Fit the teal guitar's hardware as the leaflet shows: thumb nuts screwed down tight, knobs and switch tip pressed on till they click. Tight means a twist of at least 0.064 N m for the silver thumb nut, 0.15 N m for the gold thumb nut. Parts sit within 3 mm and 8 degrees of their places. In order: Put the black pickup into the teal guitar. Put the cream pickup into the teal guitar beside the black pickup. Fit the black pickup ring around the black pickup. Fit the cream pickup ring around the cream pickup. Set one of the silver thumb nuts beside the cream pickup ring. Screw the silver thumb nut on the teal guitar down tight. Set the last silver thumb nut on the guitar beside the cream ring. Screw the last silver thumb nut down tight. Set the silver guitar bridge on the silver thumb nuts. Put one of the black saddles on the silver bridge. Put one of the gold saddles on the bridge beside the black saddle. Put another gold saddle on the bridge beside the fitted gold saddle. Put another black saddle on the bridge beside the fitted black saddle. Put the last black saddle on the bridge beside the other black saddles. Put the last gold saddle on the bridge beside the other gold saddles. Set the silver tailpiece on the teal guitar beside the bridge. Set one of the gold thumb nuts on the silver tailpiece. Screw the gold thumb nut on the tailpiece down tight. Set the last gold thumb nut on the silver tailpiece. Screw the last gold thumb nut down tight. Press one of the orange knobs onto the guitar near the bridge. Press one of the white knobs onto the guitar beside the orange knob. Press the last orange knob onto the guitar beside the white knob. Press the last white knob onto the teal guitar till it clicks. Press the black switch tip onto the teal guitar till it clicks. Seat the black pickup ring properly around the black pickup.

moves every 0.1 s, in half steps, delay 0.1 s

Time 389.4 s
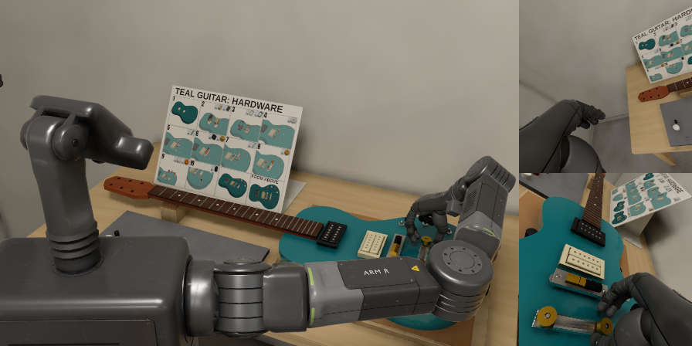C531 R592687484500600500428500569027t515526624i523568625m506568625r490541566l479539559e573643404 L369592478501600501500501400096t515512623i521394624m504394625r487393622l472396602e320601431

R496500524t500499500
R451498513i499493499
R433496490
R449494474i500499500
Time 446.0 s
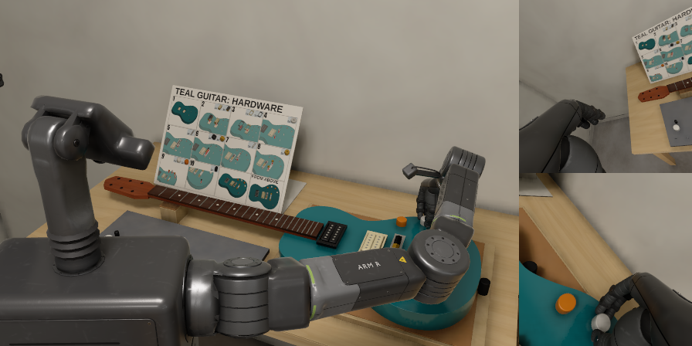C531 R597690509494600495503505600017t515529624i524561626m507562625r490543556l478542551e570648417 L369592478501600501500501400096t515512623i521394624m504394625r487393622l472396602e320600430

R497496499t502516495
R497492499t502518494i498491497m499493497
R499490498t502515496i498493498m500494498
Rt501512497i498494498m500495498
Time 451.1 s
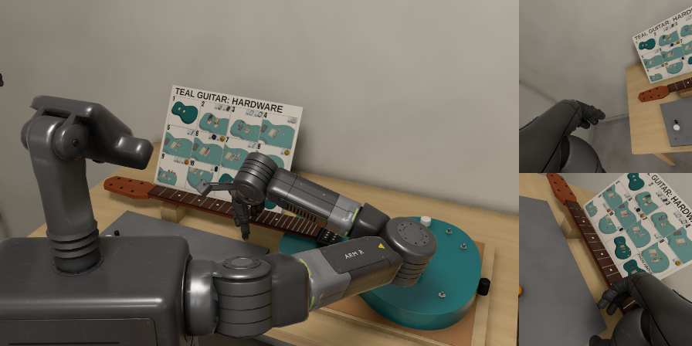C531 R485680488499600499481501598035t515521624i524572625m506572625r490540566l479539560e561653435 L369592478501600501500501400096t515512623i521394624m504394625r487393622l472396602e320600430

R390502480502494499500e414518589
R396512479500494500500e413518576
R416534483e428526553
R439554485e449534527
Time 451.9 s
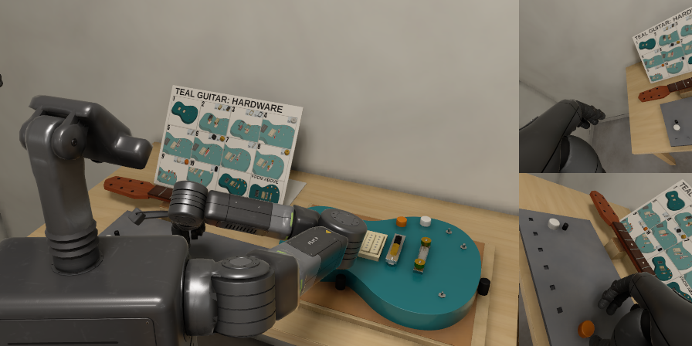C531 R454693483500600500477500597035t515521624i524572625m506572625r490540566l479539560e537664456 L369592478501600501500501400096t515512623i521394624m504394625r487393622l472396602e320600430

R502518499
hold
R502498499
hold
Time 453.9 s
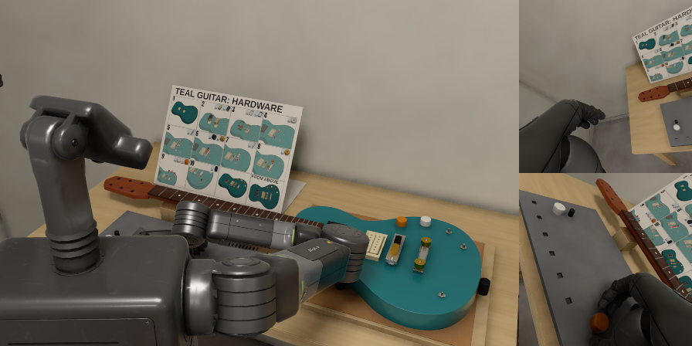C531 R455703483500600500477500597035t515521624i524572625m506572625r490540566l479539560e538669453 L369592478501600501500501400096t515512623i521394624m504394625r487393622l472396602e320600430

Rt500503500i500498500m501497500
Rt500508500i500493500m501492500
Rt500512500i500489500m500488500
Rt500511500i500489500m500489500
Rt500501500i500496500m500498500
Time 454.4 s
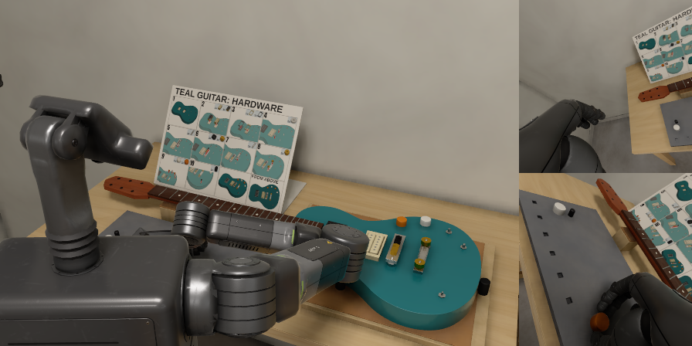C531 R454703483500600500477500597022t515528624i524566625m507565625r490540566l479539560e538669452 L369592478501600501500501400096t515512623i521394624m504394625r487393622l472396602e320600430

Rt501504498i499500499m500499498
Rt501510497i499499499m499496498r500500498l500501498
Rt502516495i499496498m499494497r500500497l501500497
Rt501514496i499494498m500493497l501500497
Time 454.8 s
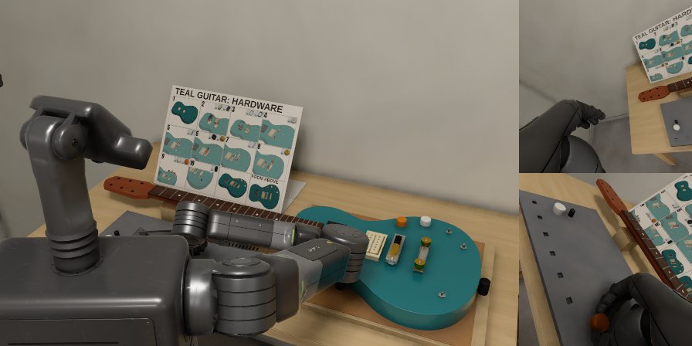C531 R454703483500600500477500597019t515529624i524564625m506563625r490540566l479539559e538669452 L369592478501600501500501400096t515512623i521394624m504394625r487393622l472396602e320600430

R502498499i499493498m500492497r500500497l501500497
Rr500500497
R502494499l500500498
R502488499r500500497l500500498
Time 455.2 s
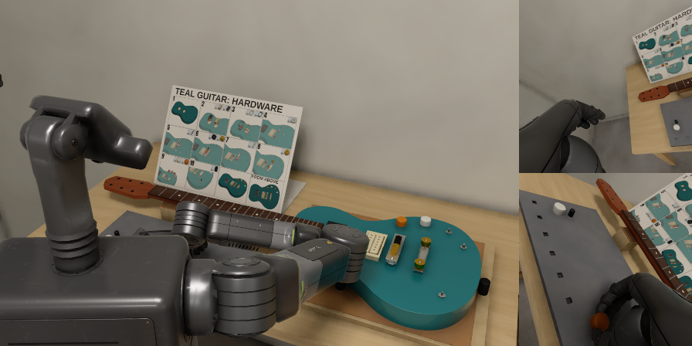C531 R455703483500600500477500597017t515531624i524564625m506563625r490540562l479539555e538669452 L369592478501600501500501400096t515512623i521394624m504394625r487393622l472396602e320600430

R501482497
R501478497r500501497l500501498
R499476498
R500474500
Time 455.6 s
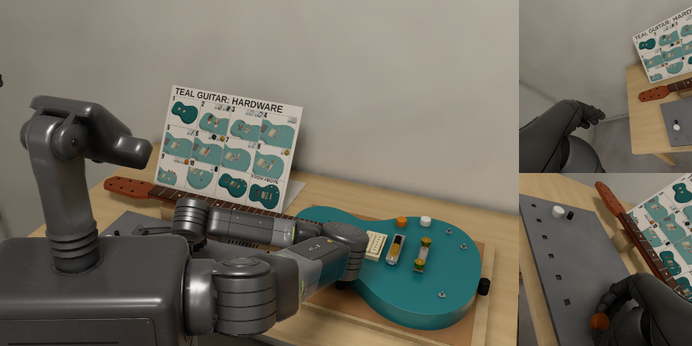C531 R455700483500600500477500597017t515531624i524564625m506563625r491540559l479540553e538668453 L369592478501600501500501400096t515512623i521394624m504394625r487393622l472396602e320600430

R502482499t500513496r499501498l500501499
hold
hold
hold
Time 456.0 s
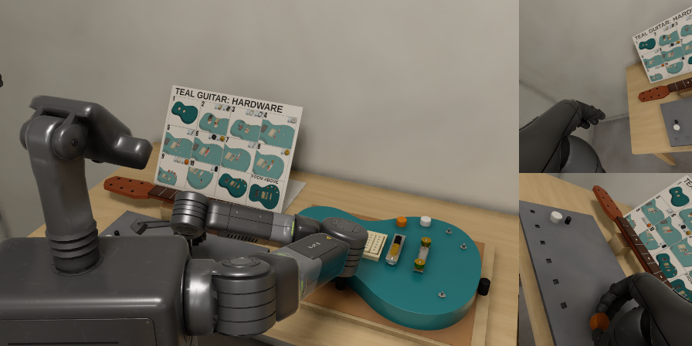C531 R454697483500600500477500597017t515531624i524564625m506563625r490542556l479541552e538667454 L369592478501600501500501400096t515512623i521394624m504394625r487393622l472396602e320600430

R502474499r500502499l500501499
R504450498e496468515
R515428499
R534422501500502500500
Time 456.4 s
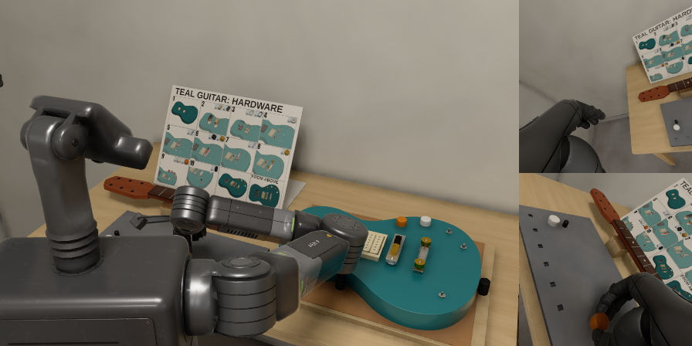C531 R455692483500600501477499597017t515531624i524564625m506563625r490543556l478542551e537664455 L369592478501600501500501400096t515512623i521394624m504394625r487393622l472396602e320600430

R567436505500504500500
R593460508499506498500
R610484511497506499500
R614494511498506501500
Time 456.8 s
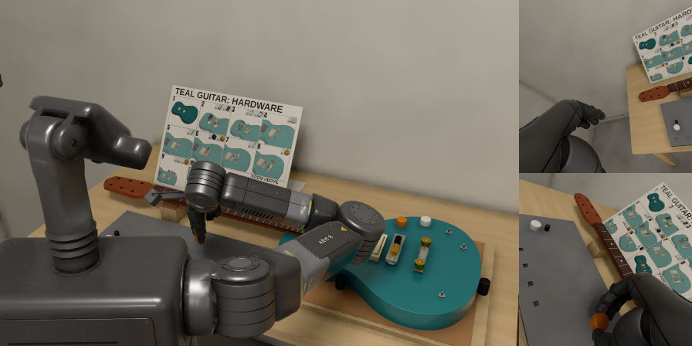C531 R466680484501600501479500598017t515531624i524564625m506563625r490543555l478542550e546656451 L369592478501600501500501400096t515512623i521394624m504394625r487393622l472396602e320601430

R614498509500506500500
R612498510500508500500
R610498511500508500500e562466399
R611498513500506500500
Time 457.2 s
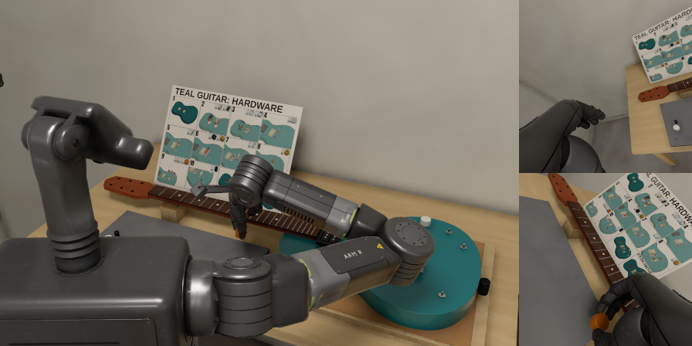C531 R489679486500600500484500599017t515531624i524563625m506563625r490543555l478542550e563653431 L369592478501600501500501400096t515512623i521394624m504394625r487393622l472396602e320601430

R613496512502506499500
R610498511500506500500
R610498511500506500500
R611498513500508500500
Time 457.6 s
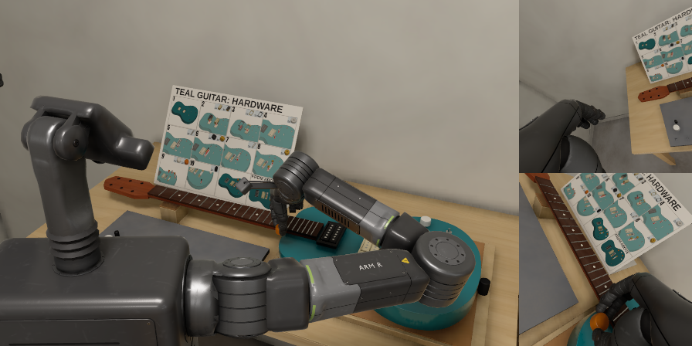C531 R509679489501600500487500599017t515531624i524563625m506563625r490543555l478542550e572646412 L369592478501600501500501400096t515512623i521394624m504394625r487393622l472396602e320601430

R611498513502508499500
R611498513502506499500
R611498513500506500500
R611498513500508500500
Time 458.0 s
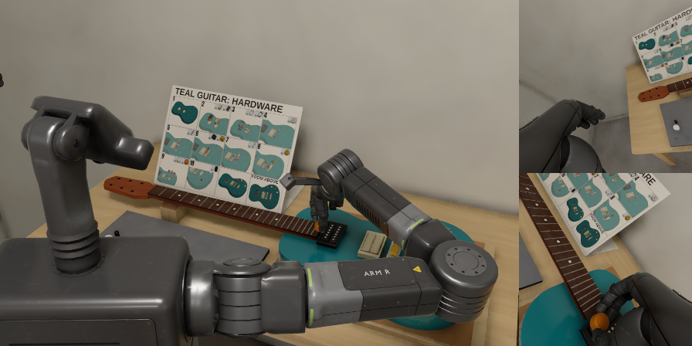C531 R532679491500600500492500600017t515531624i524563625m506563625r490543555l478542550e574640399 L369592478501600501500501400096t515512623i521394624m504394625r487393622l472396602e320601430

R610498511500508500500
R610498511500506500500
R610498511500506500500
R611498513501506497500
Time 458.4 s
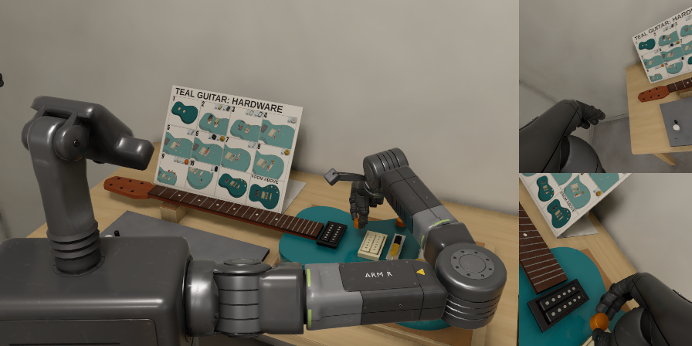C531 R555679494500600500497500600017t515531624i524563625m506562625r490543555l478542550e574637394 L369592478501600501500501400096t515512623i521394624m504394625r487393622l472396602e320601430

R609498513501506497500
R608498512500506500500
R608496512500506500500
R606496513
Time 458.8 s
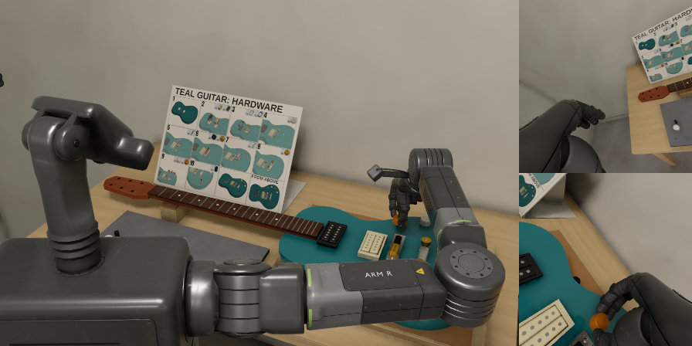C531 R581679497500600500501500600017t515531624i524563625m506562625r490543555l478542550e574638396 L369592478501600501500501400096t515512623i521394624m504394625r487393622l472396602e320601430

R602498513501502497500
R589500510
R573506509e492516548
R557514508e492510544
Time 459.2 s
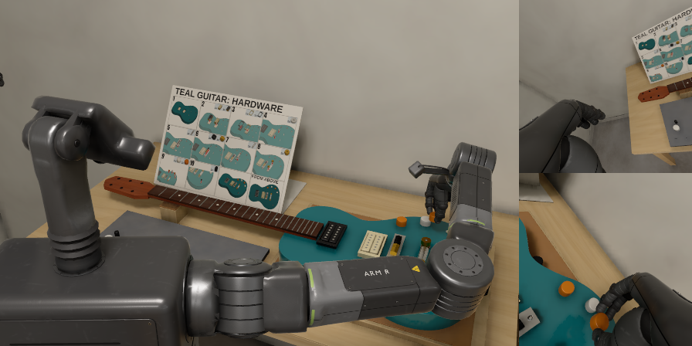C531 R601680499500600500503500600017t515531624i524563625m506562625r490543555l478542550e573643404 L370592478501600501500501400096t515512623i521394624m504394625r487393622l472396602e320601430

R535522503e495508527
R515524499e499504507
R504516498
hold
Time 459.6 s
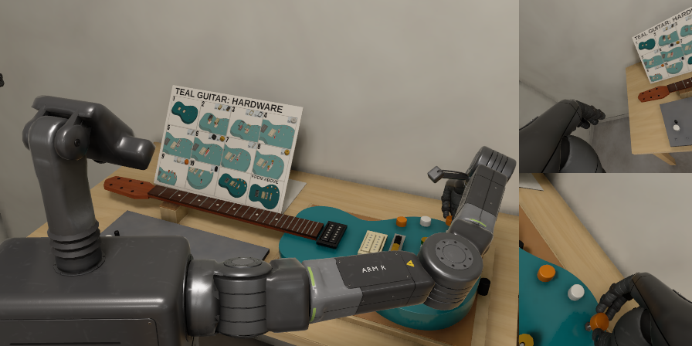C531 R610684500500600500503500600017t515531624i524563625m506562625r490543555l478542550e572644410 L369592478501600501500501400096t515512623i521394624m504394625r487393622l472396602e320601430

hold
hold
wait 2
R496496500
R493496499
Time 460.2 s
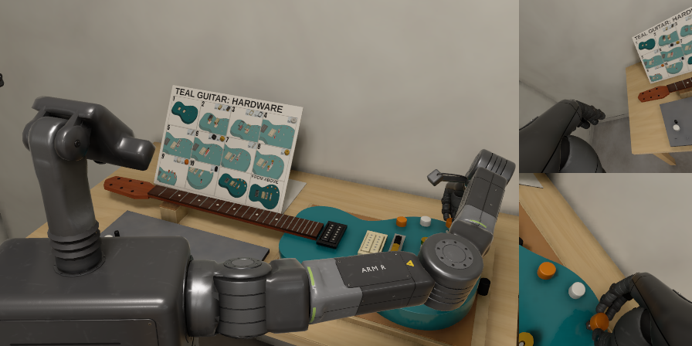C531 R610685500500600500503500600017t515531624i524563625m506562625r490543555l478542550e572644410 L369592478501600501500501400096t515512623i521394624m504394625r487393622l472396602e320601430

hold
hold
hold
R499500498
R499504498501500497500
